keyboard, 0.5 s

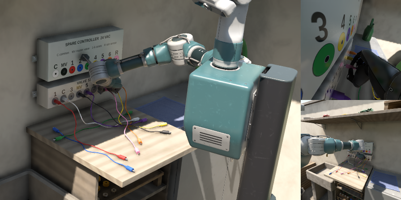R -119 763 1907, -23 86 46, 68 -19 70, 0, tips 17 37 106, 18 59 108, 7 45 63, -11 43 55, -22 42 50. Base. Camera 864, 3 38 92, 100 -9 0

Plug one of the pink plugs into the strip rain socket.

> a4 w2 x1 thumb 0 1 -1 index -1 0 -1
